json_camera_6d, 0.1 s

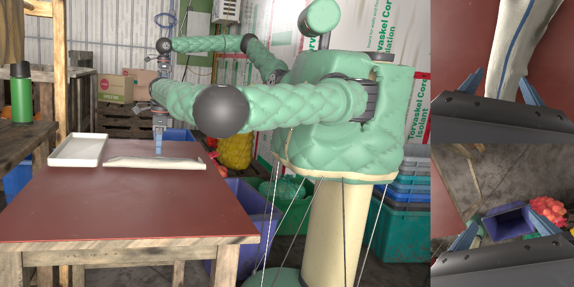R -284 -306 1790, -9 97 23, -26 -25 93, 110. L -204 15 1201, -9 97 23, -15 -24 96, 78. Base. Camera 386, 9 -97 -24
{"right": {"position": [-0.284, -0.306, 1.790], "rotation": [-0.963, -0.020, -0.268, -0.255, -0.249, 0.934], "gripper": 0.110}, "left": {"position": [-0.204, 0.015, 1.201], "rotation": [-0.985, -0.051, -0.167, -0.150, -0.244, 0.958], "gripper": 0.078}, "base": [0.000, 0.000, 0.000]}

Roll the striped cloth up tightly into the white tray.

{"right": {"position": [-0.284, -0.306, 1.790], "rotation": [-0.963, -0.022, -0.269, -0.255, -0.250, 0.934], "gripper": 0.110}, "left": {"position": [-0.208, 0.039, 1.201], "rotation": [-0.987, -0.054, -0.150, -0.133, -0.242, 0.961], "gripper": 0.078}, "base": [0.000, 0.000, 0.000]}
